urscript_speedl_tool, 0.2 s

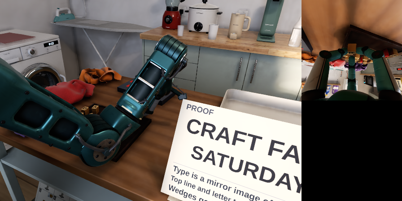R -37 345 601, -53 83 15, -51 -18 -84, 19, tips 0 -19 152, 18 10 152, -12 7 150. Base. Camera 406, 1 47 88, 100 -2 0

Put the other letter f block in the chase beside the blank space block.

speedl(in_tool([-0.099, -0.050, -0.083, 0.12, -0.06, 0.13]), a=5)
rq_move(247)
set_thumb([0.000, 0.000, 0.000])
set_index([0.000, 0.000, 0.000])
set_middle([0.000, 0.000, 0.000])
set_base([0.000, 0.000, 0.00])
